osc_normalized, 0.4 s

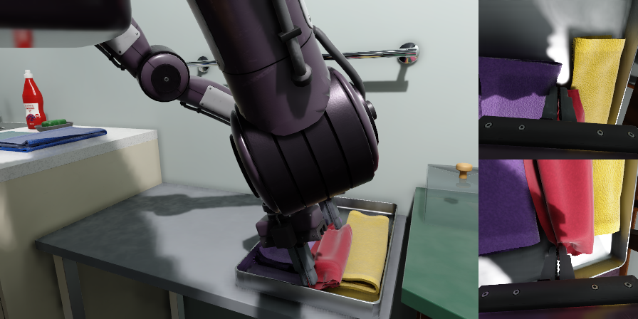R 421 -21 742, 17 -29 -94, 44 -83 34, 3. L 619 96 745, 19 -29 -94, 42 -84 34, 3. Base. Camera 21 -429 1104, 53 81 -25, 83 -55 -4

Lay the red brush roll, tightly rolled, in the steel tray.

[-0.010, -0.008, -0.006, 0.000, 0.000, 0.000, 0.92, 0.011, -0.002, 0.005, 0.000, 0.000, 0.000, 0.92, 0.000, 0.000, 0.000]
